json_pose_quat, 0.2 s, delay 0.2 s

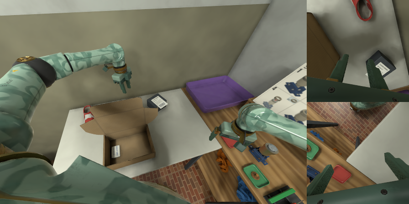R 408 -220 197, 0 0 -100, 0 100 0, 110. L 521 347 271, -1 -7 -100, 100 -5 -1, 40. Base. Camera 102 27 701, 64 23 -74, 33 -94 0
{"right": {"position": [0.408, -0.220, 0.197], "rotation": [0.000, -0.001, 1.000, 0.000], "gripper": 0.110}, "left": {"position": [0.521, 0.347, 0.271], "rotation": [0.022, 0.723, 0.690, -0.029], "gripper": 0.040}, "base": [0.000, 0.000, 0.000]}

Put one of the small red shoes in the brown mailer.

{"right": {"position": [0.408, -0.220, 0.198]}, "left": {"position": [0.507, 0.385, 0.214], "rotation": [0.076, 0.623, 0.775, -0.069]}, "base": [0.000, 0.000, -0.001]}
